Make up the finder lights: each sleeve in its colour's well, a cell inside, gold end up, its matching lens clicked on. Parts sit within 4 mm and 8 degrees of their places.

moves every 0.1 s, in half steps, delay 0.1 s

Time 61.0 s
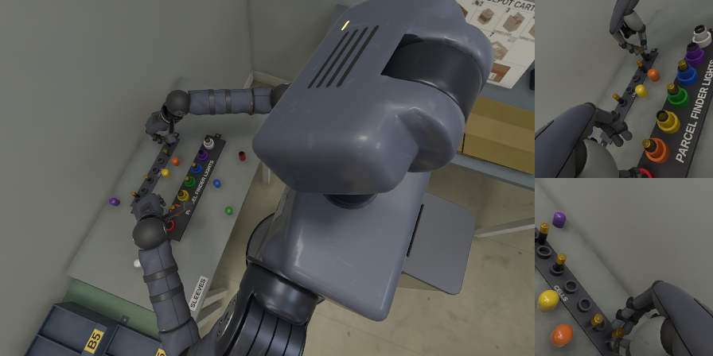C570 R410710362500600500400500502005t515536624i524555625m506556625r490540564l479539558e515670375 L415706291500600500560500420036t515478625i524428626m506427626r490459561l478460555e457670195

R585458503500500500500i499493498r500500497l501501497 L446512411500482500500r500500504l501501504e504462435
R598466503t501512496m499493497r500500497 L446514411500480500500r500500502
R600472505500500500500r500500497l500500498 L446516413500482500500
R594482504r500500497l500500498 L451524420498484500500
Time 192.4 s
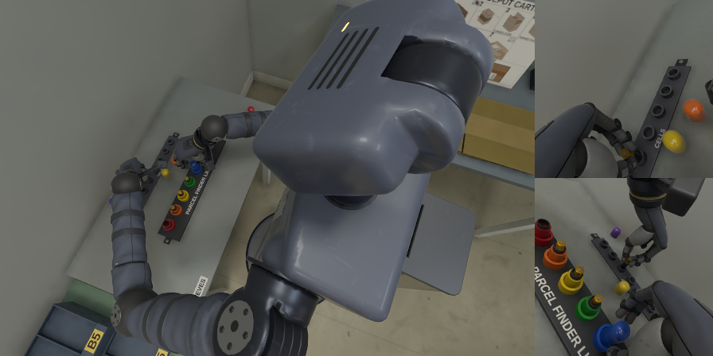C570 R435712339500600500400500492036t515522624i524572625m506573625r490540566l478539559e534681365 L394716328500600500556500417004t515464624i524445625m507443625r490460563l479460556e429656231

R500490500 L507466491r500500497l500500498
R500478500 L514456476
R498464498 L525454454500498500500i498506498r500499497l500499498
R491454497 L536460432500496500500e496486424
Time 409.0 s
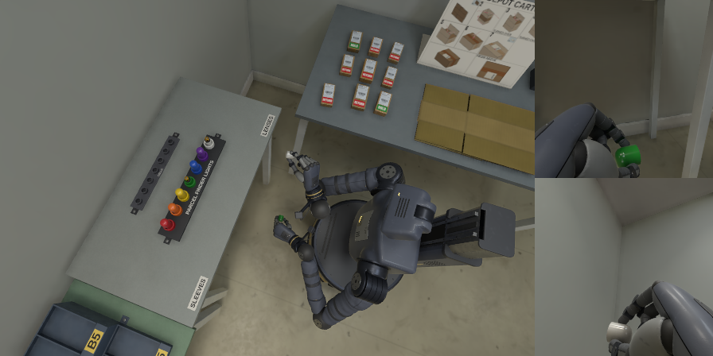C570 R519718348438506578523406526010t515529624i516564625m507545562r490543556l478542551e556806347 L515827314493573568592532475012t515473624i515437626m507455563r489457556l478458551e560833204

R500462500e500462500 L500462500e500460500
R500462500e500462500 L502460500e500460500
R500460500e500462500 L502460500e500460500
R500460500e500460500 L500462500e502460500
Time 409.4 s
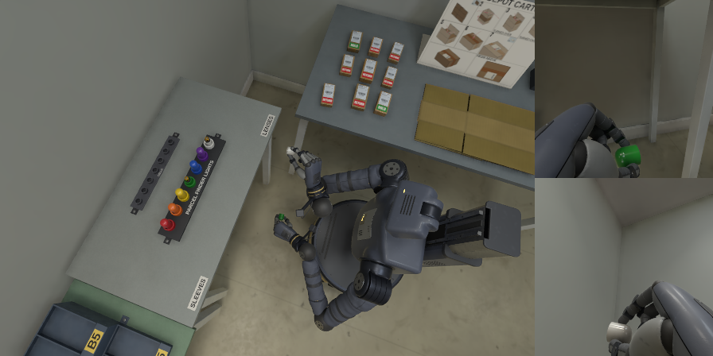C570 R519709348438506578523406526010t515529624i516564625m507545562r490543556l478542551e556797347 L515818314493573568592532476012t515473624i515437626m507455563r489457556l478458551e560825204

R500462500e502460502 L500462500e502460500
R500460500e500460502 L500458502e500460502
R502460502e500460500 L500458502e500460500
R502458500e500458500 L500458500e500458500
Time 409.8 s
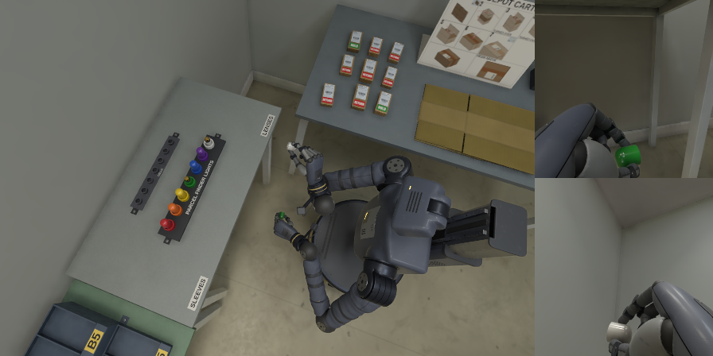C570 R519701348438506578523406526010t515529624i516564625m507545562r490543556l478542551e556789347 L515809315493573568592532476012t515473624i515437626m507455563r489457556l478458551e561816204

R500458500e500458500 L500458500e500458498
R500458500e500458500 L500458500e500458500
R500458500e500460500 L500460500e502458500
R500456500e500458500 L500458500e500458500
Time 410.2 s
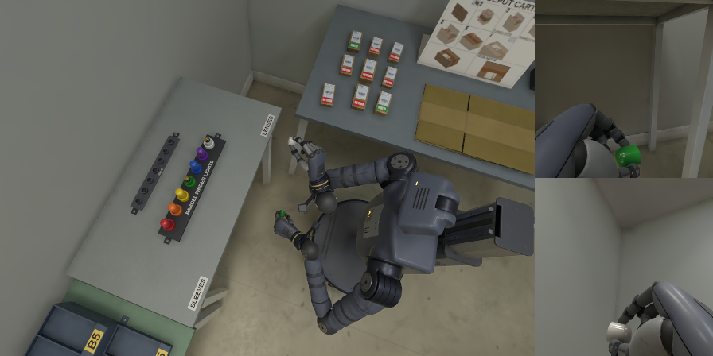C570 R519691348438506578523406526010t515529624i516564625m507545562r490543556l478542551e556780347 L515800315493573568592532475012t515473624i515437626m507455563r489457556l478458551e561807204

R500458500e500460500 L500458500e500458500
R500458500e500458500 L500456500e500458500
R500458500e500458500 L500458500e502458500
R500456500e500456500 L500456500e500458500
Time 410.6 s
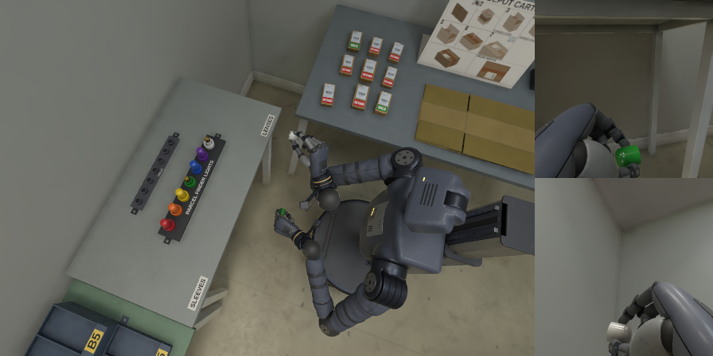C570 R519682348438506578523406526010t515529624i516564625m507545562r490543556l478542551e556770347 L515791315493573568592532475012t515473624i515437626m507455563r489457556l478458551e561797204

R500458500e500458500 L500458500e500458500
R500458500e500458500 L500458500e500458500
R502462500e502460502 L500462500e502458498
R502466500e505464503 L500466500e506458497
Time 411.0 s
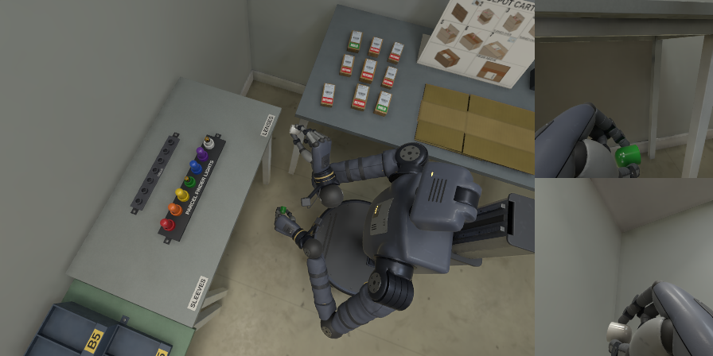C570 R519673348438506578523406526010t515529624i516564625m507545562r490543556l478542551e556761347 L515782315493573568592532476012t515473624i515437626m507455563r489457556l478458551e561788204

R500474502e505470503 L502474500e506464497
R500480502e502480502 L502480500e504476497
R500486500e500486500 L500486500e500486500
hold
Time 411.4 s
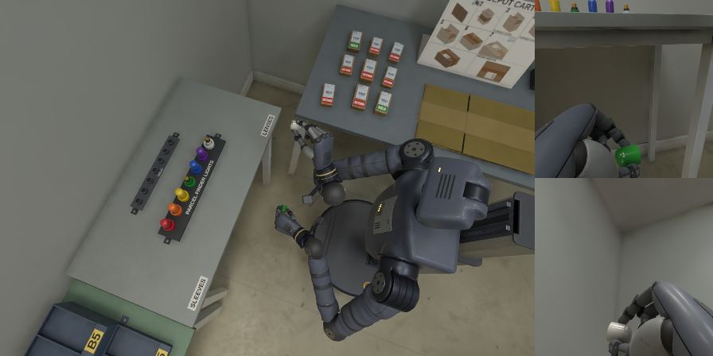C570 R519669348438506578523406526010t515529624i516564625m507545562r490543556l478542551e557756347 L515778314493573568592532475012t515473624i515437626m507455563r489457556l478458551e562782204

R500496500
hold
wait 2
R500496500 L500496500
R500492500e500492500 L500490500e500492500
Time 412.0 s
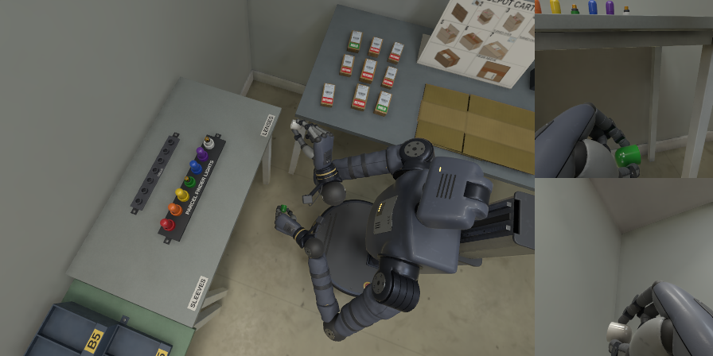C570 R519668348438506578523406526010t515529624i516564625m507545562r490543556l478542551e557756347 L515777315493573568592532475012t515473624i515437626m507455563r489457556l478458551e561782204

R500486500e500486500 L500484500e500484500
R502480500e502480500 L500480500e500478500
R502472500e500474500 L500474500e500472500
R500466500e500466500 L500466500e500466500
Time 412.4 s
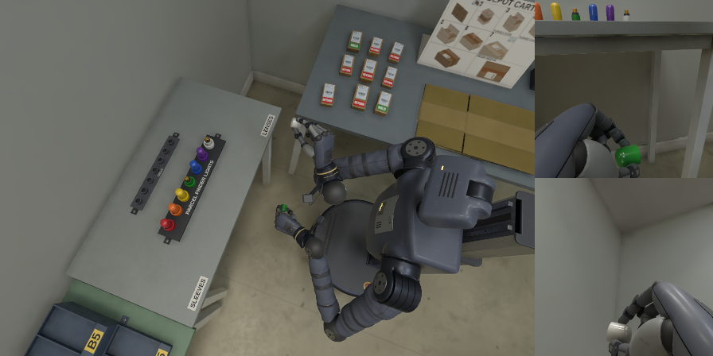C570 R519665348438506578523406526010t515529624i516564625m507545562r490543556l478542551e557752347 L515774315493573568592532476012t515473624i515437626m507455563r489457556l478458551e561778204

R500460500e500460500 L500460500e500462500
R500456500e498456498 L500456500e498458500
R500450500e495452497 L500450500e496458503
R500450500t502510497e495452497 L500450500e496458503
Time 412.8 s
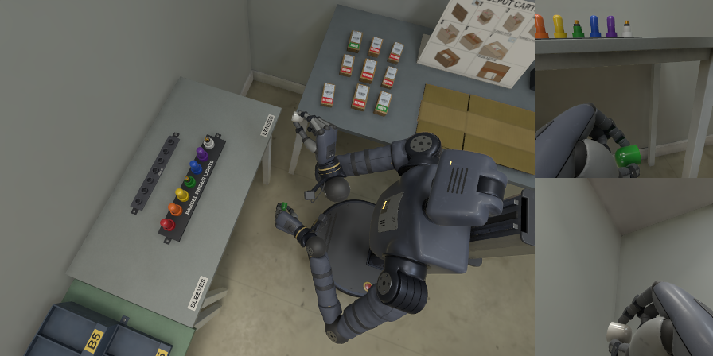C570 R519656348438506578523406526010t515529624i516564625m507545562r490543556l478542551e556742347 L515765315493573568592532476012t515473624i515437626m507455563r489457556l478458551e561769204

R500454500e498456498 L500454500e498458500
R500458500e500460500 L502458500e500458500
R500460500e500460502 L502460500e500458500
R502460500e500460502 L500460500e500460500
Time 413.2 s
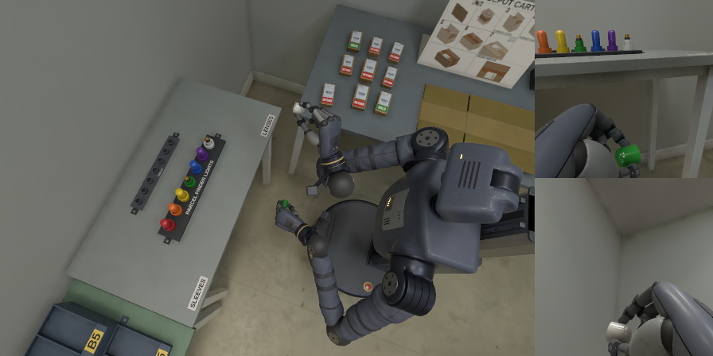C570 R519646348438506578523406526010t516529624i516564625m507545562r490543556l478542551e556733347 L515755315493573568592532476012t515473624i515437626m507455563r489457556l478458551e561760204

R502458500e500460500 L500460500e500460500
R500460500e500462500 L500460500e500460500
R500460500e500460500 L500460500e500460500
R500460502e500460502 L500460500e500460500
